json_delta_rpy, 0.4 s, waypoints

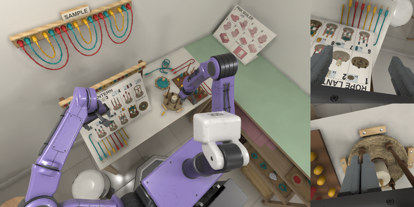R 362 -375 91, 0 -1 -100, 6 100 -1, 6. L 450 166 365, 0 0 -100, 0 100 0, 94. Base. Camera 121 182 1096, 30 -34 -89, -62 -78 9

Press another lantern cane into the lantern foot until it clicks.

{"right": {"position": {"x": 0.1, "y": -0.1, "z": 3.9}, "rotation": {"roll": 0.3, "pitch": 0.0, "yaw": 0.0}, "grip": 0.00}, "left": {"position": {"x": 1.3, "y": -1.1, "z": 0.3}, "rotation": {"roll": 0.1, "pitch": 0.0, "yaw": 0.0}}}
